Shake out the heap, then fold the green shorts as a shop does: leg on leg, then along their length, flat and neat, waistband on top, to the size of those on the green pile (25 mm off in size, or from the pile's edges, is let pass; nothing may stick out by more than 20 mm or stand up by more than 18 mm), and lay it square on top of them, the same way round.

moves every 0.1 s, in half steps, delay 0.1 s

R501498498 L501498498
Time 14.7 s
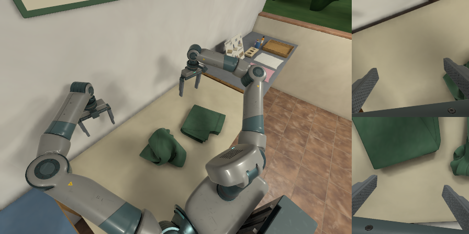C548 R529668454500600500424500435128e609615427 L406679377500600500576500565128e412624293

R501494498 L501494498
R501486496e493490502 L501486498e502492507
R501472496e493476502 L501474496e501478504
R501458496e493460502 L501458496e501462504
R501446496e493452502 L501448496e502454507
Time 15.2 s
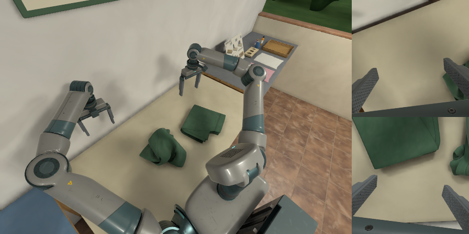C548 R529666454500600500424500435128e609613427 L406677378500600500576500565128e413622293

R501436498e492446500 L501436498e504448509
R501436498e492446500 L502436499e504448509
R501442498e491448502 L501442498e502450507
R501444498e491448502 L501444496e502450507
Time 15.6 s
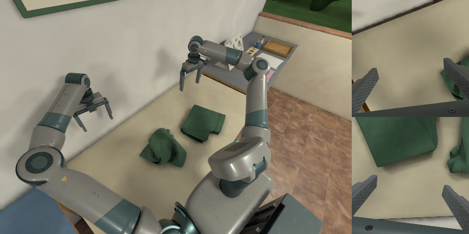C548 R529656454500600500424500435128e609604427 L406667378500600500576500565128e413613293

R501446498e491450502 L501446496e502452507
R501448496e493452502 L501448498e502454507
R501448496e493452502 L501450498e502454507
R501448496e493452502 L501448498e500454506
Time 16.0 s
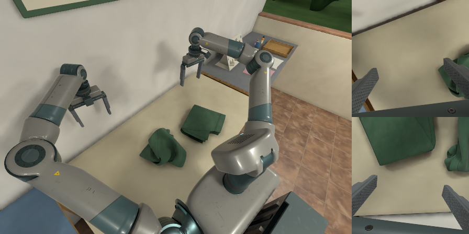C548 R529646454500600500424500435128e608595427 L406657377500600500576500565128e413603293

R501448498e493450502 L501448496e500452506
R501446498e493448502 L501446496e500452506
R501446498e493448502 L501446496e502450507
R501446496e493450502 L501446498e502450507
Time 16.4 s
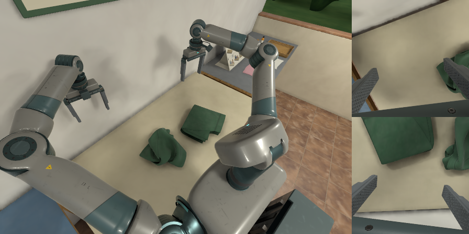C548 R529637454500600500424500435128e609586427 L406648377500600500576500565128e413594293

R501446496e493450502 L501446498e502450507
R501446496e493448502 L501448498e502452507
R501452498e493450502 L501452496e500454506
R501462496e495458503 L501464496e498462506
